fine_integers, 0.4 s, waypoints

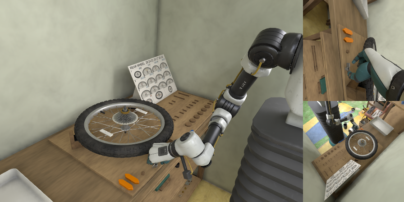R 192 -455 833, -41 -35 -84, 66 -75 0, 18, tips 15 23 124, 15 70 125, 6 43 74, -10 40 66, -21 39 60. Base. Camera 774 -71 1477, -72 -53 -45, -61 79 4
19172,-45487,83300,26575,10011,-7848,1849,1469,2336,12427,1522,7028,12539,620,4342,7435,-994,4009,6590,-2134,3912,5958,0,0,0

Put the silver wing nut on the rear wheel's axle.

17997,-46668,80531,26639,9775,-7926,1888,1505,2353,12431,1497,7056,12540,614,4387,7431,-987,3946,6612,-2080,3837,5959,2,-2,1
